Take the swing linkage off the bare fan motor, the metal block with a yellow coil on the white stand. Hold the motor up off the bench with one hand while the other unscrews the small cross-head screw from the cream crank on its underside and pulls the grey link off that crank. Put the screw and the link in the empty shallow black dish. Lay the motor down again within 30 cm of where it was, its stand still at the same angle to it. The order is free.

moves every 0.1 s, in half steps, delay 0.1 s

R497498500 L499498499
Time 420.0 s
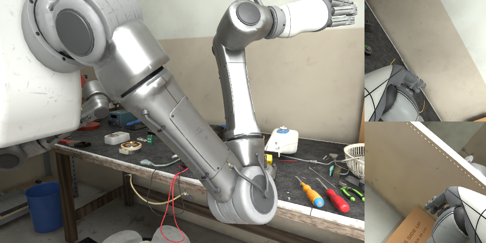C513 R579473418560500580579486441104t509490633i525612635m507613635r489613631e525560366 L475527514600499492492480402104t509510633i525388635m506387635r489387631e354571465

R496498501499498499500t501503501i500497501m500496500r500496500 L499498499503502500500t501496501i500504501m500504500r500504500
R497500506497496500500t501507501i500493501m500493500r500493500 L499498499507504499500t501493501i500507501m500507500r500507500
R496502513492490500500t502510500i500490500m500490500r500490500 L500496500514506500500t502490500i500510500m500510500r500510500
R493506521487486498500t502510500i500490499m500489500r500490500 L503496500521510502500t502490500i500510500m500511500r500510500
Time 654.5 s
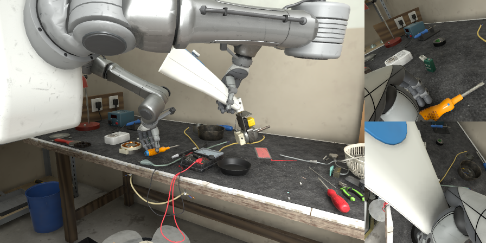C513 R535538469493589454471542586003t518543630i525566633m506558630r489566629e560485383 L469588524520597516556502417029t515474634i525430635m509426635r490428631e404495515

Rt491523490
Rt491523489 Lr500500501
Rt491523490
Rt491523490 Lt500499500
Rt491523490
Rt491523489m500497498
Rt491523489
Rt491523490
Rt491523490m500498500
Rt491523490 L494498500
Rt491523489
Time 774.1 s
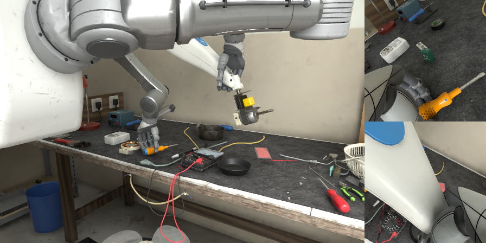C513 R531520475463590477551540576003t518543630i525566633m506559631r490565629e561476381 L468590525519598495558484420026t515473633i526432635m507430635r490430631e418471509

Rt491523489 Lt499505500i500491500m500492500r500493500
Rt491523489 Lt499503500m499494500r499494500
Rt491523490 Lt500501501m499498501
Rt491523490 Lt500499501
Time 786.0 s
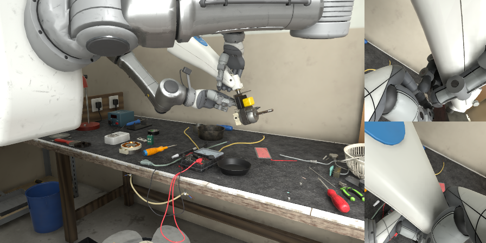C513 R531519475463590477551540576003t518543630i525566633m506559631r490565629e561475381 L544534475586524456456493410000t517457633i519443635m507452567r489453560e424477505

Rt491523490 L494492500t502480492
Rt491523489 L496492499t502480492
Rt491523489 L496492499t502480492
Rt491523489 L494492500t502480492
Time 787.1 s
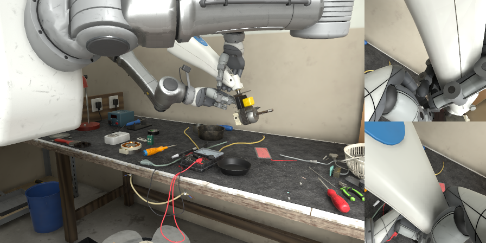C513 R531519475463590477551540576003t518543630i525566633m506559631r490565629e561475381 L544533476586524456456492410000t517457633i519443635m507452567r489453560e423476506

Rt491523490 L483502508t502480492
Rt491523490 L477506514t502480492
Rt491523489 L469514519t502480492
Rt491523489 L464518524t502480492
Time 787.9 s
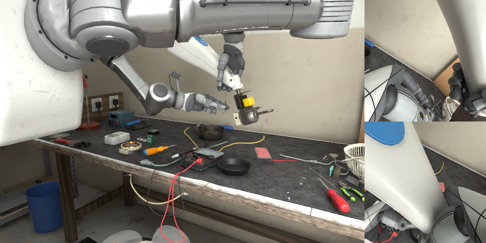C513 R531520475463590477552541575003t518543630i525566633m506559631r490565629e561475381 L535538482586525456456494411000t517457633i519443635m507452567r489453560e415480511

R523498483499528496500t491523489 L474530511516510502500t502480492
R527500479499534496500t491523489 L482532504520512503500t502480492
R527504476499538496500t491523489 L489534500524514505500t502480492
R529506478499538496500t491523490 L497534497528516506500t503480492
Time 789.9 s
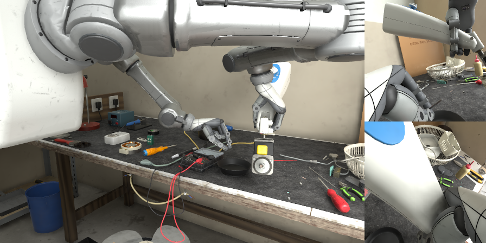C513 R559550457466590528588541477003t518543630i525566633m506559631r490565629e563486360 L538573480553578467416546472000t517457633i519443635m507452567r489453560e431486499

R503504494496508499500t491523490
Rt491523490
Rt491523489
R497490497496500501500t491523489 L497496497501500499500
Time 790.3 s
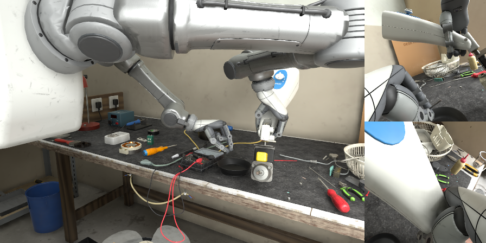C513 R561555456469590531586540468003t518543630i525566633m506559631r490565629e563488360 L539575479550582471414546481000t517457633i519443635m507452567r489453560e432486499

Rt491523489
Rt491523490
Rt491522490 L494498497
Rt491523490
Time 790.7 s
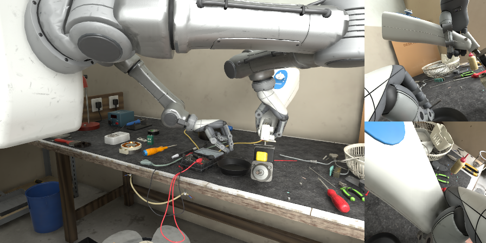C513 R561555456468590530585541468003t518543630i525566633m506559631r490565629e563488360 L540575479551582472414547481000t517457633i519443635m507452567r489453560e432487499

R499492499t491523489 L497498497500500500500
R497496500t491523489 L503504497500502503500e510512490
R497502500t491523490 L511512494503504506500e522512479
R499508499496500501500t491523490 L521524493504506510500e539514462
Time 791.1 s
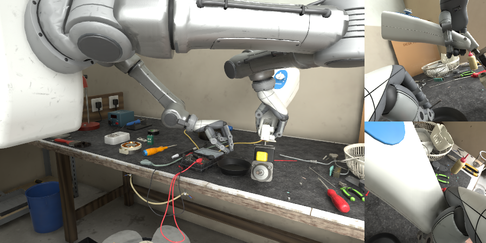C513 R561555456469590530585541468003t518543630i525566633m506559631r490565629e563488360 L540575479550582471413546481000t517457633i519443635m507452567r489453560e432487498

R499512499t491523490 L527530490506508511500e552512447
R499512499494500500500t491523489 L528530492507506513500e556512440
R499512501493500501500t491523489 L524526493507506510500e547514443
R500512503490500501500t491523489 L513522496e530520459
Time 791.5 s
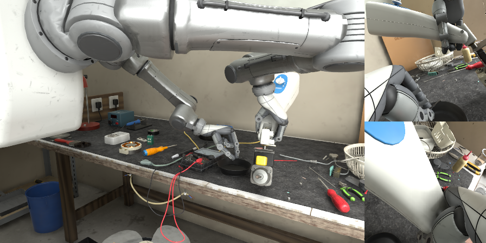C513 R561559456468590530585541467003t518543630i525566633m506559631r490565629e562490361 L545582478542586471409540487000t517457633i519443635m507452567r489453560e441489490

R500510506490500501500t491523490 L504518496503500503500e516524476
R501508510489500503500t491522490 L497516497e506526489
R503506511487500504500t491523490 L496512496e506522489
R504504510486500503500t491523489 L494514497e504524490
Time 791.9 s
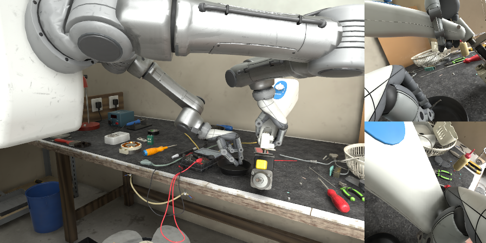C513 R562563458466591526584541466003t518543630i525566633m506559631r490565629e562492365 L548587477539588473408537489000t517457633i519443635m507452567r489453560e444493485

R503502509486500503500t491523489 L496512496e503524492
R501500507t491523490 L494508497e502520493
R499498504493500501500t491523490 L496504499e500512492
Rt491523490 Lt501483493e503512492
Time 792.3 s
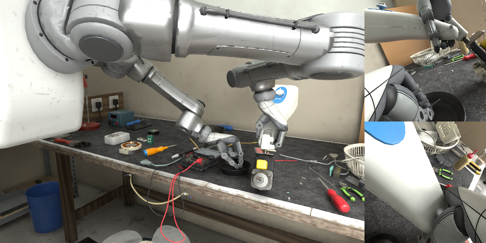C513 R563565459464591520583541463003t518543630i525566633m506559631r490565629e562493370 L548590477539588473408537489000t518455633i519444635m507452567r489453560e443496485

Rt491523489 Lt501483493
R500490497t491523489 Lt501483493
Rt491523489 L494498497t501487495i502516493
Rt491523490 Lt501485493i503518491
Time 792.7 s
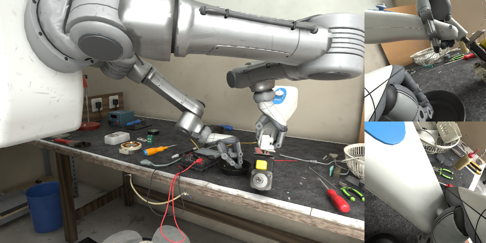C513 R563566460463591519583541463003t518543630i525566633m506559631r490565629e562493371 L548590477539588473408537489000t518453632i519445635m507452567r489453560e443497485

Rt491522490 Lt501484493i502520490
Rt491523490 L496496499t501484493
Rt491523489 Lt501484493i504521490
Rt491523489 Lt501483493
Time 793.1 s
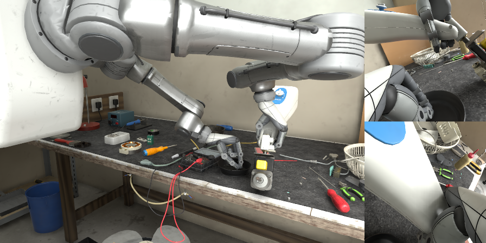C513 R563565460463591519583541463003t518543630i525566633m506559631r490565629e562493371 L548590477539588473408537489000t518453632i519443635m507452567r489453560e443497485

Rt491523490 Lt503484493
Rt491523490 Lt503485493i504520491
Rt491523490 L494496497i504519491
R499492501494500500500t491523489 L494490497t502492495i503512494m500500502r500501502
R500496503493500501500t491523489 L493480498t500504499i501499499m500501508r500503507
R500500506491500503500t491523489 L492466500t498511501i499489502m500500508r500501508e494484514
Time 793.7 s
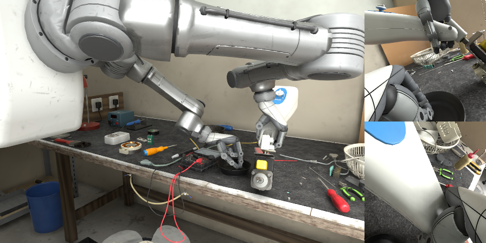C513 R563566460463591518583541462003t518543630i525566633m506559631r490565629e562493371 L548589477539588473408537489000t518455632i519444635m507452569r489454561e443497485

R500502508489500503500t491523490 L490456501t498512502i498488502m500501509r500503508
R503502511487500504500t491522490 L480448505t498508502i498491502m500500506r500501505
R503502511486500505500t491523490 L470444509i499497500m500501504
R503502511486500503500t491523489 L462442515t500500501
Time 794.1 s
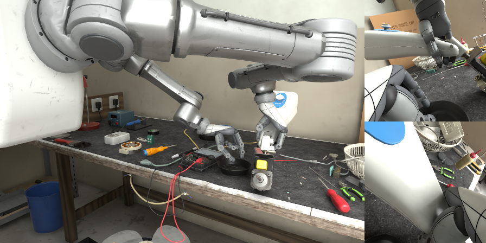C513 R564568462460591513582541460003t518543630i525566633m506559631r490565629e561495376 L546581478539588473408537489007t516466634i517432637m507453579r489457571e440491491

R503502511486500503500t491523490 L457444516t500499500
R503502511486500503500t491523490 L459448518
R504502510487500504500t491523490 L464458515t500499500
R503504509487500504500t491523489 L476472507t500499500
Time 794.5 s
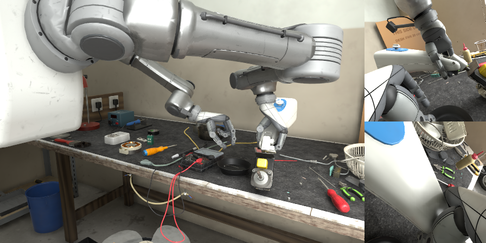C513 R565570464457590506580541457003t518543630i525566633m506559631r490565629e559496383 L539570482539588473408537489006t516465634i517433636m507453580r489456571e431482500

R503504509486500503500t491523489 L487484501
R501504510486500503500t491523490 L493494498t500499500
R503504509487500504500t491523490
R501500507489500503500t491523490r499493498
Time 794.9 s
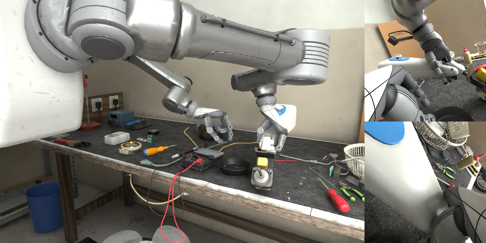C513 R566572466454589499579540453003t518543630i525566633m506559631r490565629e557497390 L537567483539588473408537489005t516464634i517433636m507453580r489456571e429478502

R499496504t491523489
R499494501494500500500t491523489
Rt491523490r500492497
Rt491523490
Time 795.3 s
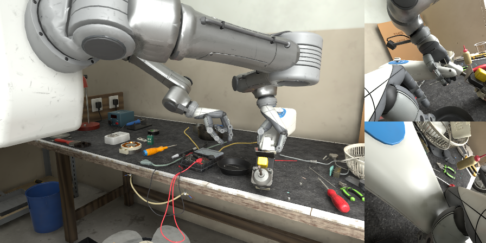C513 R566573467453588496578540452003t518543630i525566633m506559631r489565629e556498394 L537567483539588473408537489005t516464634i517433636m507453580r489456571e429478502

R497492497499500499500t491523490
Rt491523489
Rt491523489
Rt491523490
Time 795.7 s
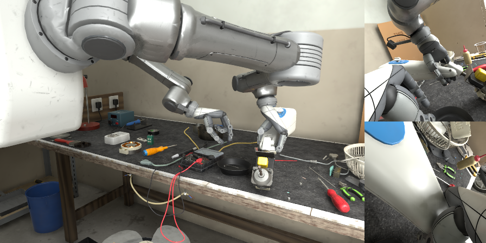C513 R566573467453588496578540452003t518543630i525566633m506559631r490565629e556498394 L537567483539588473408537489005t516464634i517433636m507453580r489456571e429478502

R499496501494500500500t491523490
R500498503493500501500t491523490
R501502507489500503500t491523489
R501506507486502503500t491523489r499493498
R501508510483502503500t491523490
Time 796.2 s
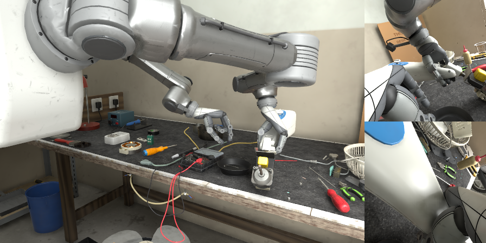C513 R566574468452587493578539451003t518543630i525566633m506559631r490565629e554499397 L537567483539588473408537489005t516464634i517433636m507453580r489456571e429478502

R503508509484500504500t491523490
R501508507484500504500t491523490r500492497
R501508507486500503500t491523489
R500508506486500503500t491523489
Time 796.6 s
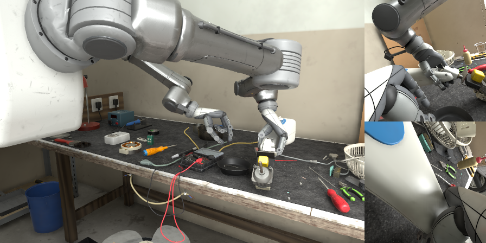C513 R567577469448584485576537447003t518543630i525566633m506559631r489565629e550501406 L537567483539588473408537489005t516464634i517433636m507453580r489456571e429478502

R500506506487500501500t491523490r500493497
R500504506489502500500t491523490
R499502504490502501500t491523490
R499500501493500501500t491523489r499494498
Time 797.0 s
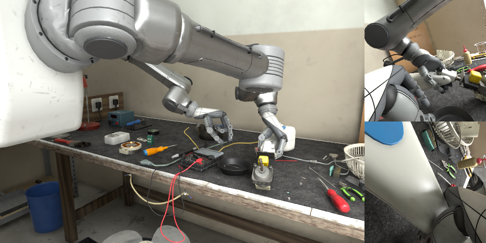C513 R568580471446582479575535443003t518543630i525566633m506559631r490565628e543504415 L537567483539588473408537489005t516464634i517433636m507453580r489456571e429478502

R497498500494500500500t491523489
R497498500494500500500t491523490
R497496500494500500500t491523490
R497498500494500500500t491523490
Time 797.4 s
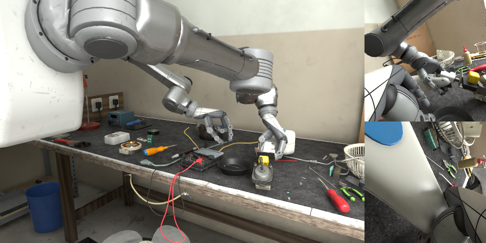C513 R568581471445580476574534442003t518543630i525566633m506559631r489565628e539505420 L537567483539588473408537489005t516464634i517433636m507453580r489456571e429478502

R496500499493500498500t491523489i498490497
R494500497t491523489
R494500494494500500500t491523490
Rt491522490
